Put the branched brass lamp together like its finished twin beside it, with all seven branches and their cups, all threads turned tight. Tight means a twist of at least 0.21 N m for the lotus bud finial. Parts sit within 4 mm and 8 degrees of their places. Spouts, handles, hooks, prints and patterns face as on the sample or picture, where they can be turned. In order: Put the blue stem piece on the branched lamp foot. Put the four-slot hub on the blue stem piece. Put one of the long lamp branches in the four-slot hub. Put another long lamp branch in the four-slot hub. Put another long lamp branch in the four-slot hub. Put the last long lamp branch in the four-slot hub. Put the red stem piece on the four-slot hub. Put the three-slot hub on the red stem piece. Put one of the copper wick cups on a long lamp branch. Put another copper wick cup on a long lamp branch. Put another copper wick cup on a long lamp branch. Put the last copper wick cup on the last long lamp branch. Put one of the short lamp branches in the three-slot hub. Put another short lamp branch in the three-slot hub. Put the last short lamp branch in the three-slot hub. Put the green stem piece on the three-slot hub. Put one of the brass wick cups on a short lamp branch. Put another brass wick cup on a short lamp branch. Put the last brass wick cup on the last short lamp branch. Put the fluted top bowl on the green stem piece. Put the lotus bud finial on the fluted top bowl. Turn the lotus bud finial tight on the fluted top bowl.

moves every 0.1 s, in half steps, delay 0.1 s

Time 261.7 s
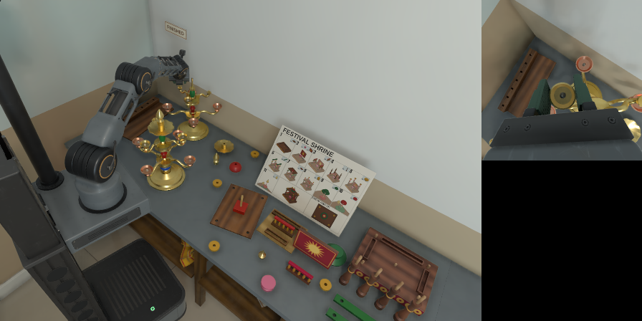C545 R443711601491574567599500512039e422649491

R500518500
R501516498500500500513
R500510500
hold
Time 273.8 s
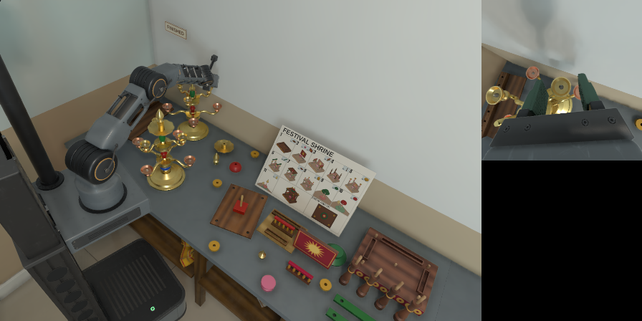C545 R482707590511563577599500486053e436647483

R531570428495498502497
R532584438495500502500
R534590443495500502497
R536592449496500500500
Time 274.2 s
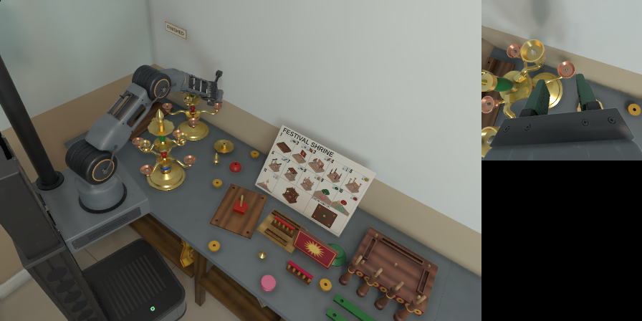C545 R489720575510566574599501487047e440645478

R535594451493498501497
R535594453493500501500
R536594456493500501500
R534590459493500501500
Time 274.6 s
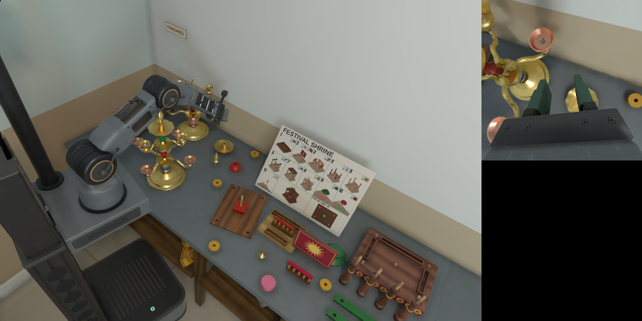C545 R496739564509570571599501487041e448653478

R532582463493500501500
R525562472493502501500
R517540482496502500497
R507518492
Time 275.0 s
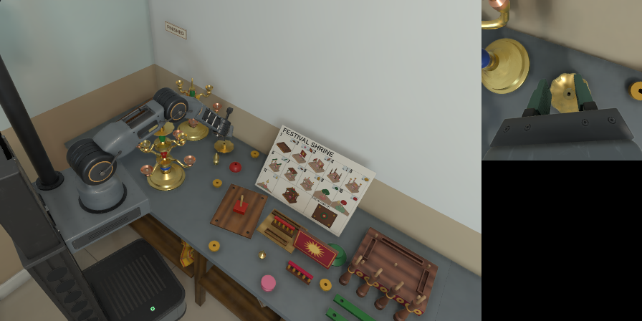C545 R503757557509573567599500487041e454665478

R502508497
hold
hold
hold
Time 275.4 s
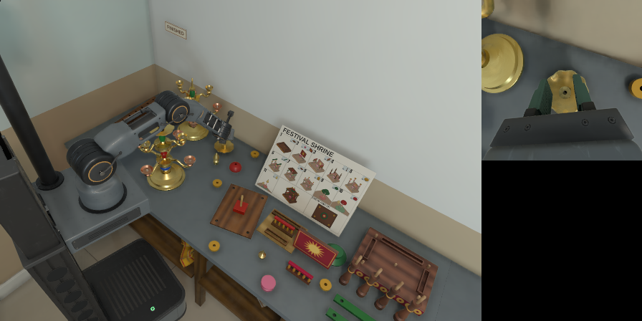C545 R504759556509574567599500486038e455667478

hold
R500522500
R500544500
R498550499
R500536500
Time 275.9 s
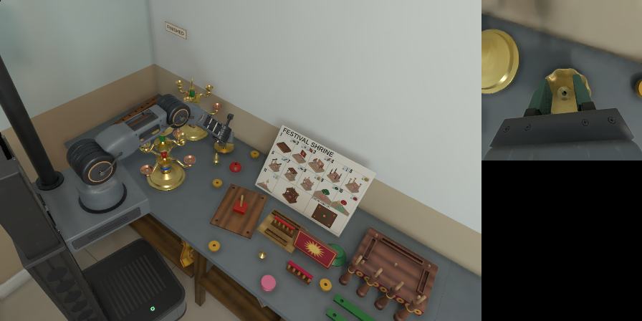C545 R504765556509574567599500486038e455670478

R498520499
R500508500
hold
R500500500499500502462
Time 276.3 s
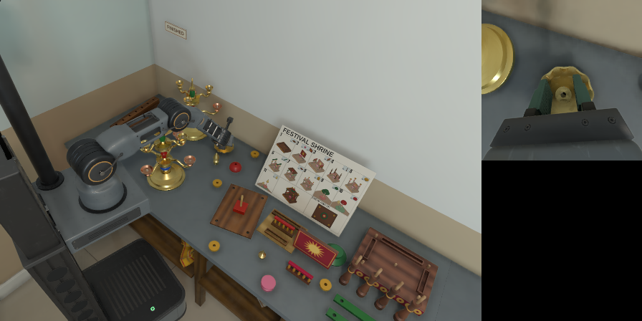C545 R504769556509574567599500486038e456674479

hold
hold
hold
R500502500
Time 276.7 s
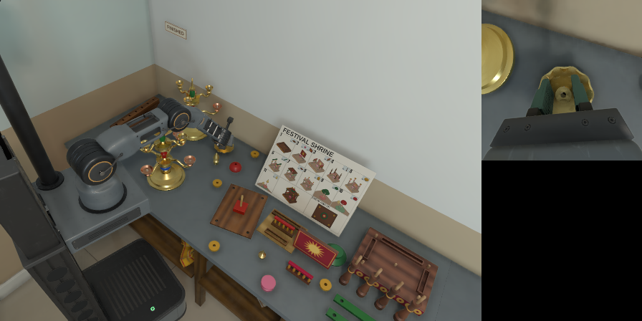C545 R504769556509574567599501486028e456675479

hold
hold
hold
R498480499500498500505
R497456501
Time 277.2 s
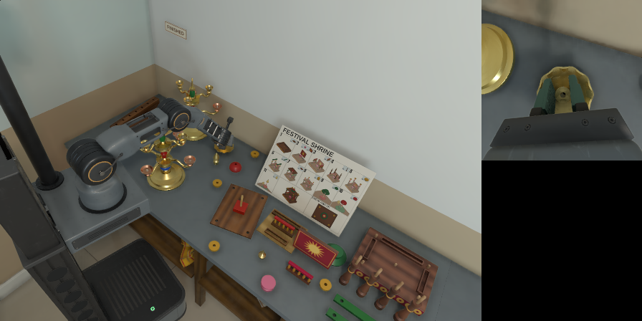C545 R504769556509574567599501486026e456675479

R490426506500496500500
R479410509500492500500
R474398513500490500500
R470396513500488500500
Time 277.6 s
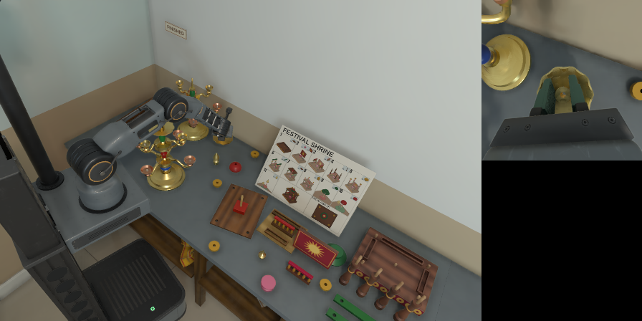C545 R502756557507574567599501490026e454664478

R467396514500490500500
R467396514500490500500
R464396514500492500500
R462398515500494500500
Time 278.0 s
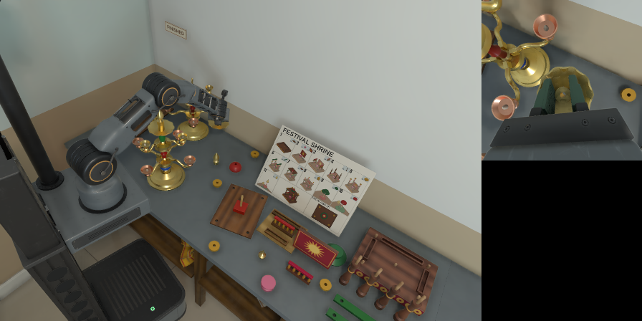C545 R494732559501574567600500498026e448648475

R457398515502494501500
R454400516502494501500
R450404516500494500500
R446408518500494500500
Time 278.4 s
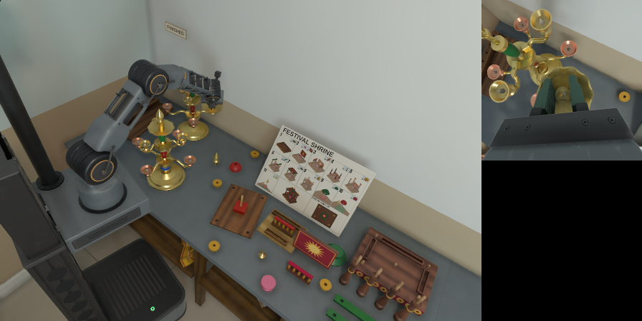C545 R485710562498574567600501502026e440636471

R439414519500494500500
R434418520500492500500
R433426522500490500500
R436436524500490500500
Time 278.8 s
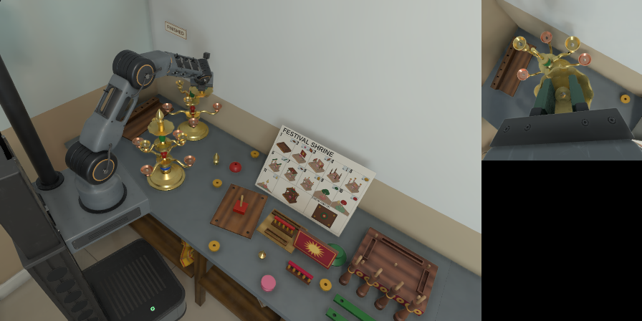C545 R471693566495574567600500507026e431627468

R453454519500492500500
R467470514
R484486507
hold
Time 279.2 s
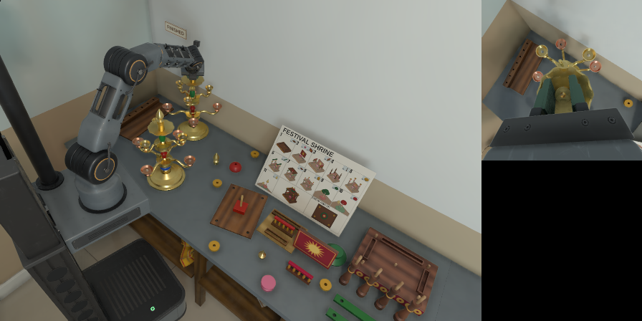C545 R462684570492574567599500511026e425623467

R500498500
hold
hold
R498500520
R495500541
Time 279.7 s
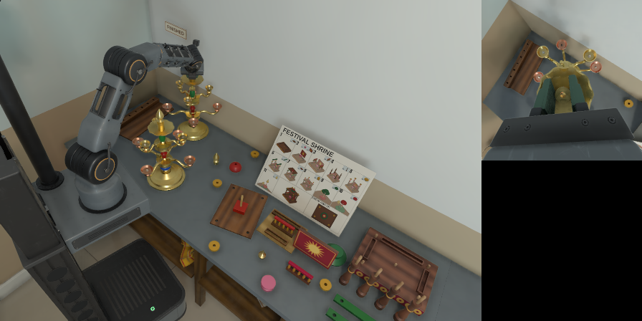C545 R462684570492574567599500511026e425623467

R493504558
R493504562
R493504558503500499500
R493508549
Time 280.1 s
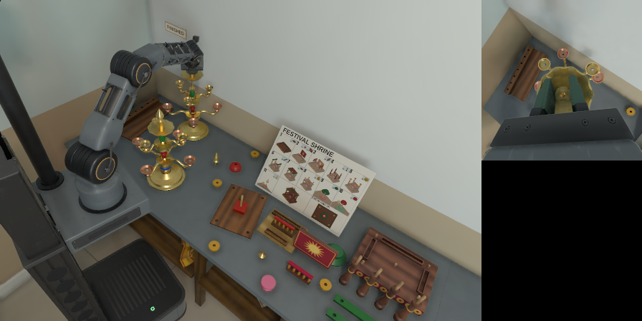C545 R460684581492574566599501511026e426630474

R495512529
R499516511500502500500
R502516501
R501518498
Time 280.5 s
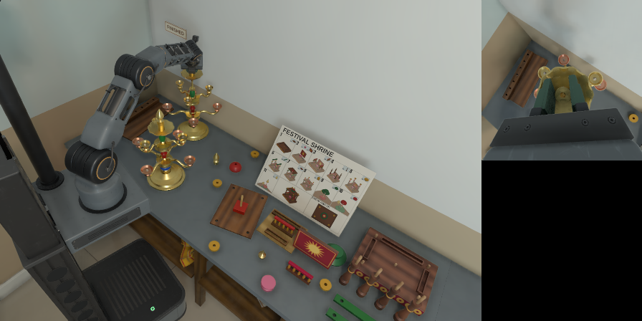C545 R459688588493574567599500511026e427636479

R501528498
R501540498
R501546498
R500544500
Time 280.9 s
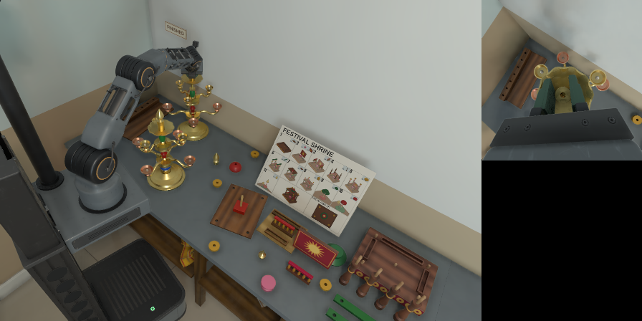C545 R459693588493574567599500511026e428637480

R500534500
R498524499500500500513
R498512499
R500502500
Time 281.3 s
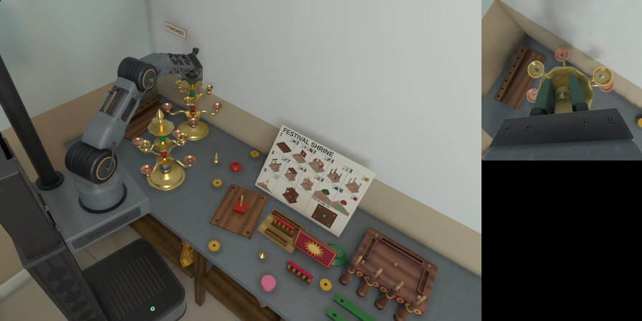C545 R459702588493574567599500511026e428639482

hold
hold
hold
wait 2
R500482500
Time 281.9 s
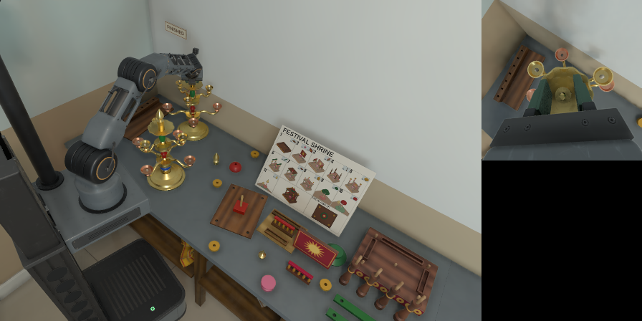C545 R459702588493574567599500511039e428639482

R500466496500498500500
R504464481496490500500
R509478464489482499500
R516486443486474497500
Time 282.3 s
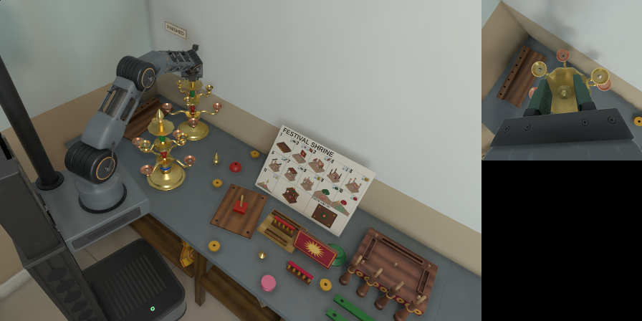C545 R460696586491575566599500514039e428637480

R521494422484470496500
R523502414482468495500
R525512415481468494505
R526524421481466494500
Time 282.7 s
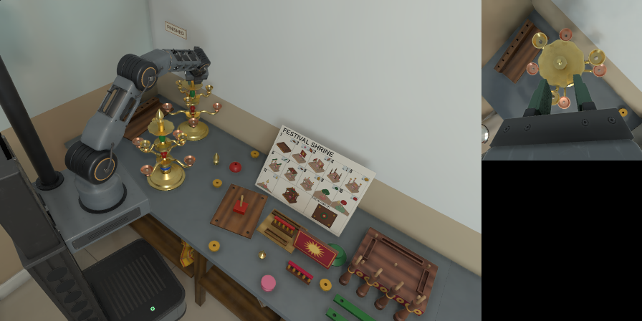C545 R464695572481582554594499533039e431633475

R527536423482466492500
R526548430483466490500
R526554437484466491500
R528564442485466489500
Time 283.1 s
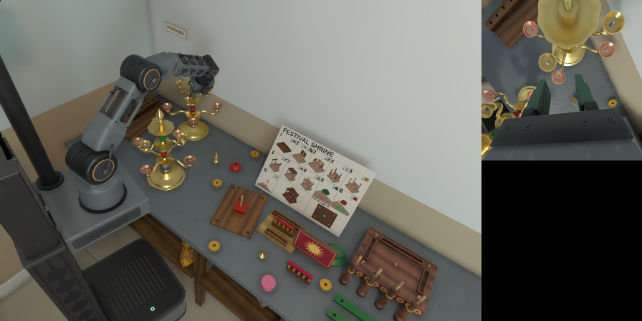C545 R469701557476588540585499553043e435632471

R530570446486468488500
R530574450486468488500
R531576453487468486500
R534578455488466484500
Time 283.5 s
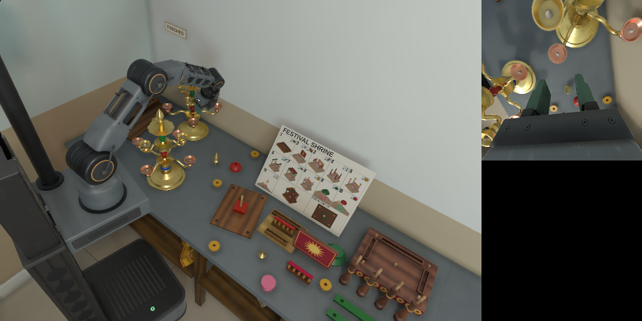C545 R476716544476594523567499574044e439636472

R535576458488466484500
R538576461490468485500
R538574464491468483500
R537574466492468482500
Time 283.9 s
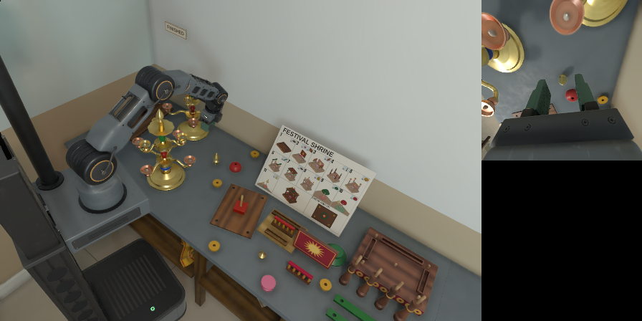C545 R484733535483598510547500588044e444643474

R535574467494468483500
R533572470495468484500
R531564474497472485500
R522548480498478487500
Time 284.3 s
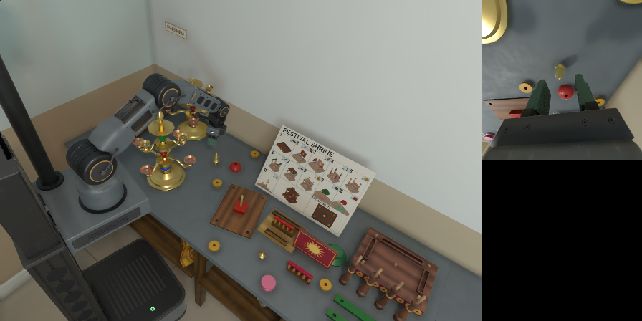C545 R491749529494600502525500597044e448650476

R514532487498486492500
R507516495
R503506499499498497500
hold
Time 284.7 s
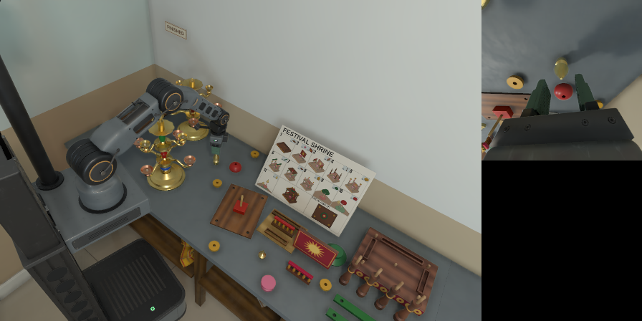C545 R495756526500600500514500599044e450654477

hold
hold
R501518498
R501536498
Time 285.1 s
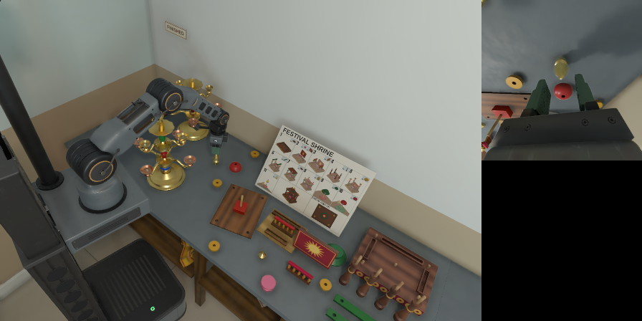C545 R495756526501600500513500599044e450654477

R501548498
R500548500502500501500
R498548499
R500546500
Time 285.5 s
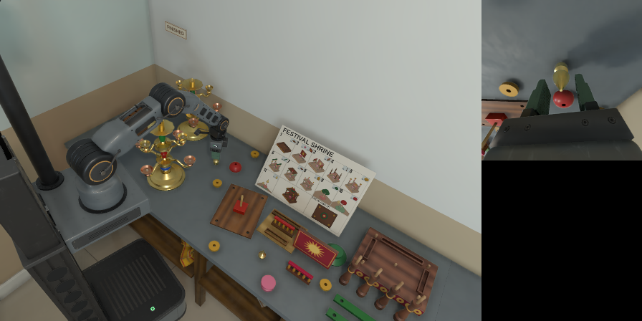C545 R495765526500600500513500599044e451660478

R500538500
R500530500
R500516500
hold
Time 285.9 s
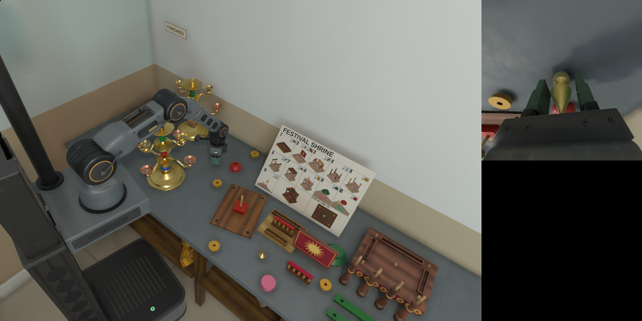C545 R495774526500600501513499599044e453667480

hold
R500500500500500500460
R500500500500500500460
R500502500500500500460
hold
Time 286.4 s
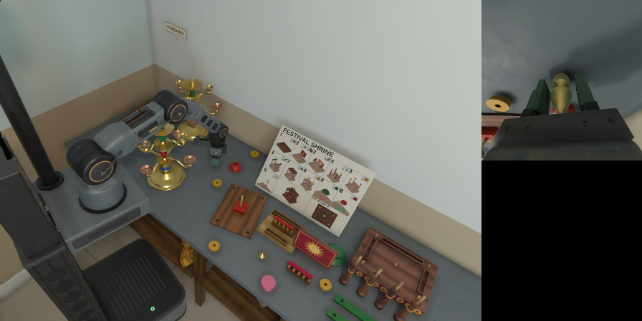C545 R495774526500600501513499599043e453667480

R500500500500500500461
hold
hold
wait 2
R501482498500500500506
